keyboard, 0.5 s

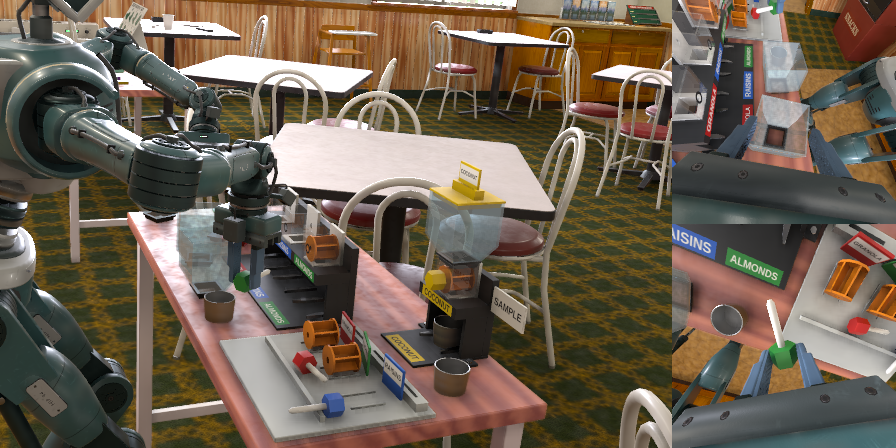R -112 545 1314, 0 100 -1, 84 -1 -55, 34. L -247 500 1703, 9 70 -71, -99 0 -12, 73. Base. Camera 667, 3 31 95, 100 -8 0

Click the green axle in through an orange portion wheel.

R> d15 r11 w66 e20 x23
